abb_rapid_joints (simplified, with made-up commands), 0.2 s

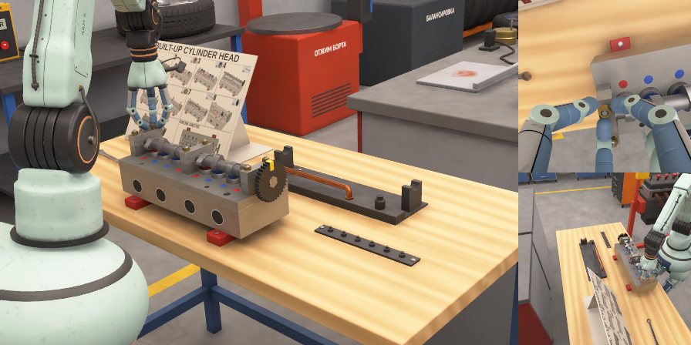R joints -21 11 113 -4 47 168, 386 148 165, 0 1 -100, -82 -58 -1, 19, tips 0 -17 147, 15 8 146, -16 9 147. Torso joints 244. Base. Camera -793 -885 655, 78 50 -38, 51 -86 -6
MoveAbsJ [-20.6,11.5,112.9,-4.1,46.7,167.7], v10, fine, tool0;
g_MoveTo 18.9;
Set_thumb [0.0,-17.3,146.7];
Set_index [14.7,8.0,146.2];
Set_middle [-16.1,8.6,146.7];
Set_torso [243.6];
Set_base [0.0,0.0,0.0];

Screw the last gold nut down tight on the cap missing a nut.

MoveAbsJ [-20.5,11.4,112.8,-4.0,46.9,155.1], v10, fine, tool0;
g_MoveTo 19.0;
Set_thumb [0.0,-17.5,146.7];
Set_index [15.2,8.0,146.3];
Set_middle [-16.8,8.8,146.8];
Set_base [0.1,0.1,0.0];
